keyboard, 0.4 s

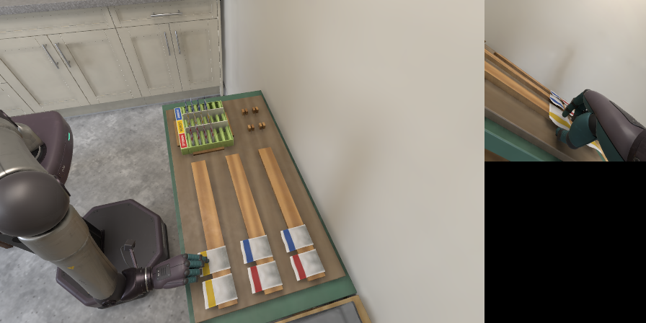R -96 769 160, 67 72 19, 69 -69 19, 12, tips 15 28 124, 15 67 125, 6 43 74, -10 40 66, -22 39 60. Base. Camera 808, 3 82 57, 100 -3 0

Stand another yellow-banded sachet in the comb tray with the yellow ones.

> d3 w1
